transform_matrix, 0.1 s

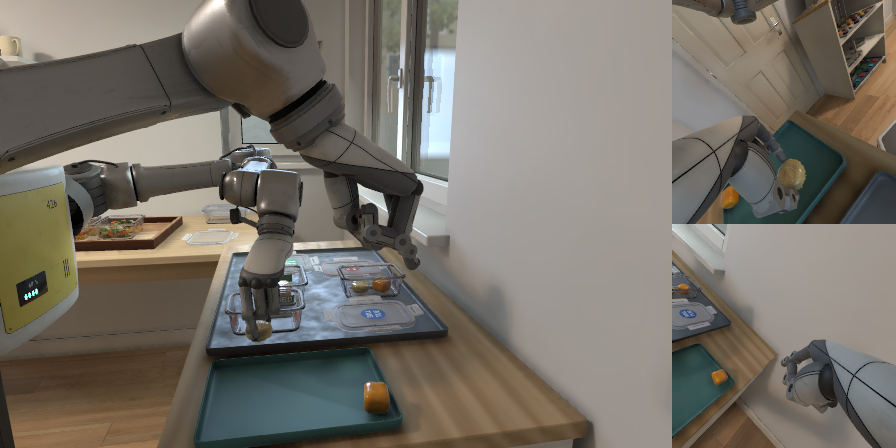R 644 -357 267, 0 1 -100, 95 30 0, 0, tips 27 85 103, 31 114 134, 5 43 70, -11 40 63. L 511 -102 90, 1 -1 -100, 20 98 -1, 25, tips 14 -21 134, 16 -79 135, 7 -47 73, -11 -45 64. Base. Camera 578 -747 402, 9 97 -22, 100 -9 0
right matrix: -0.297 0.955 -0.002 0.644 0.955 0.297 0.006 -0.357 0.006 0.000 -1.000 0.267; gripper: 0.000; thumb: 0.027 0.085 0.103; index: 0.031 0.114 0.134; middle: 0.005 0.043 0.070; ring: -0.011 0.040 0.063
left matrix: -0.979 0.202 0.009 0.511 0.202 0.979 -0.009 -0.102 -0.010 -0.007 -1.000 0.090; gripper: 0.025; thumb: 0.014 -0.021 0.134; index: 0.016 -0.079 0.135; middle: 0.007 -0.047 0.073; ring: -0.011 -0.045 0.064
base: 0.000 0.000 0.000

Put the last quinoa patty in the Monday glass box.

right matrix: -0.297 0.955 -0.002 0.644 0.955 0.297 0.003 -0.357 0.004 -0.001 -1.000 0.267; thumb: 0.027 0.086 0.102; index: 0.031 0.119 0.131; middle: 0.006 0.043 0.069; ring: -0.010 0.040 0.064
left matrix: -0.947 0.320 -0.005 0.518 0.320 0.947 -0.004 -0.048 0.003 -0.006 -1.000 0.098; gripper: 0.010; thumb: 0.014 -0.026 0.133; index: 0.017 -0.074 0.134; middle: 0.007 -0.047 0.072
